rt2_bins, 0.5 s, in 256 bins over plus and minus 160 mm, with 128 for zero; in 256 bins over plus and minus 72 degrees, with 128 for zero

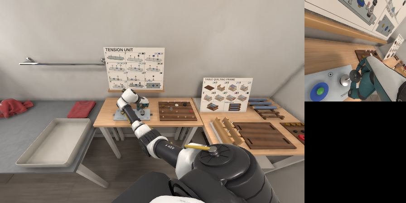R 572 -340 890, -1 0 -100, 13 -99 0, 21, tips 17 22 106, 17 71 108, 6 45 64, -10 41 57, -22 41 52. Base. Head -37 41. Camera 71 -53 1483, 59 -45 -67, -60 -80 1

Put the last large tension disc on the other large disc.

0 130 131 126 128 128 128 221 128 130 128 128 125 129 128 128 132 128 128 131 128 128 131 128 128 128 128 128
